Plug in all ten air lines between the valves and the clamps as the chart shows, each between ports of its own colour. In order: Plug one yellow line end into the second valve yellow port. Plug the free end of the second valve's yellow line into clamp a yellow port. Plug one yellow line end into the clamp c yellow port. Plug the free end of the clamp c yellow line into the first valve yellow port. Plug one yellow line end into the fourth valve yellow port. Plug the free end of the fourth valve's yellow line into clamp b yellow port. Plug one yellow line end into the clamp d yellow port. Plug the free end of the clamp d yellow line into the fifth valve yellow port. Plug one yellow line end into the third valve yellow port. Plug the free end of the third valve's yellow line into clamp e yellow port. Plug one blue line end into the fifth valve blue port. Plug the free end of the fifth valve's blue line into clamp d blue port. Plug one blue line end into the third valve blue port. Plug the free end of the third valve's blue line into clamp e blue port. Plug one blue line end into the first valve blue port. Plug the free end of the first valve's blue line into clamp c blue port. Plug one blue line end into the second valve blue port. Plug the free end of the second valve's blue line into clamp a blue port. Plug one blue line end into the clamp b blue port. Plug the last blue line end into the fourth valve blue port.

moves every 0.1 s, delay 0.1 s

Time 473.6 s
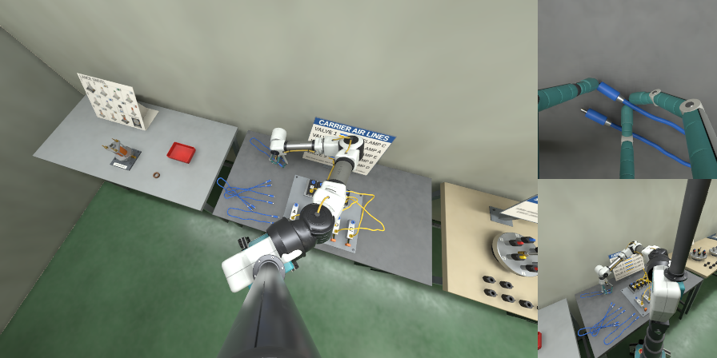C568 R513780393503600497425504566031t500453701i508504700m492504700e585671354 E472569

R500501498502500502500t500500498
Rt500499498
Rt500501498
Rt500502499
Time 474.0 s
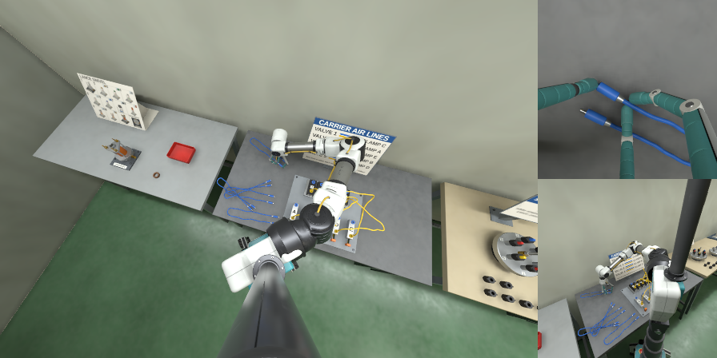C568 R513780393501600499425501567032t500452699i508504700m492504700e586671354 E472569

Rt500503500
R499499499t500504502
Ri504503499m496503499
Rt500503503
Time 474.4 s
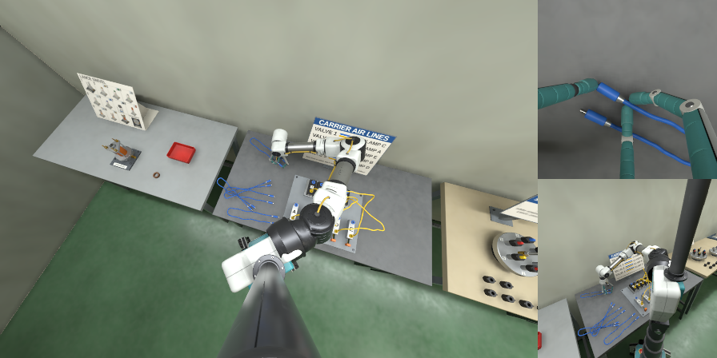C568 R513780393501600499425501567032t500452699i508505700m492505700e587671354 E472569

Rt500503502i505503499m495503499
Ri507503500m493504500
Rt500501499
Rt500499498i503502500
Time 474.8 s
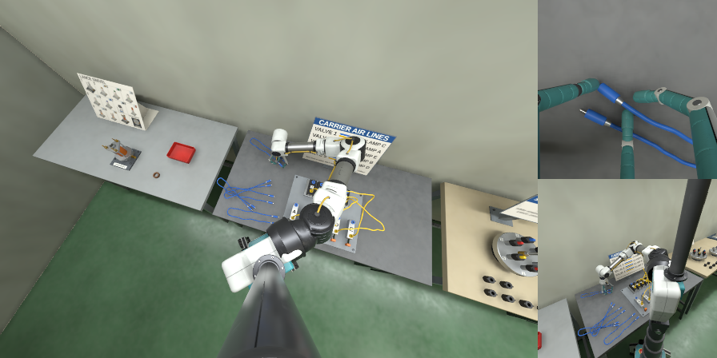C568 R513780393501600499425501567040t500454701i514508699m486508699e587671354 E472569

Rt500497497m499500500
hold
hold
hold
